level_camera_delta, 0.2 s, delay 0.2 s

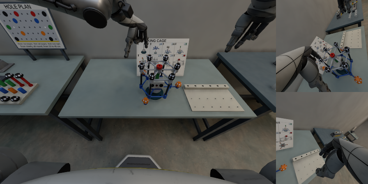R 366 172 378, 0 100 0, 84 0 55, 44, tips 14 20 134, 26 81 136, 7 81 136, -11 44 71. L -2 212 421, 1 100 1, -69 1 -72, 74, tips 9 11 133, 16 -112 134, 7 -47 80, -11 -43 71. Base. Camera 1363, 0 77 64, 100 0 0

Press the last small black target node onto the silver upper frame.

R500500500500500500501t500499500i501500500m501500500r500500500 L454488488498494501501t500500500i500499499m501500499r500500499 B500500500
